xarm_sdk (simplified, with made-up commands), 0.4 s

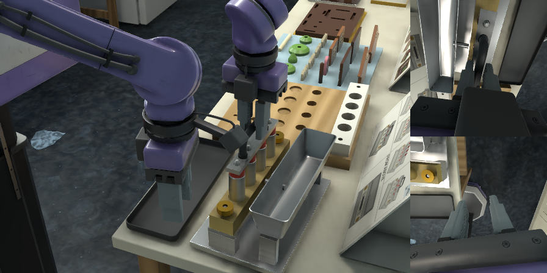R 521 -77 196, 0 1 -100, 36 -93 -1, 37. L 514 152 188, 0 0 -100, -99 -11 0, 18. Base. Camera 901 -550 724, -47 68 -57, 83 55 -3
right.set_servo_cartesian([520.8, -77.1, 196.1, -179.6, 0.0, 21.0])
right.set_gripper_position(333)
left.set_servo_cartesian([514.1, 152.3, 188.1, 179.8, 0.2, -83.9])
left.set_gripper_position(166)
base.move(0.0, 0.0, 0.0)

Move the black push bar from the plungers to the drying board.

right.set_servo_cartesian([520.7, -77.2, 196.2, -179.6, 0.0, 21.0])
left.set_servo_cartesian([514.1, 152.3, 195.9, 179.8, 0.2, -83.7])
left.set_gripper_position(2)
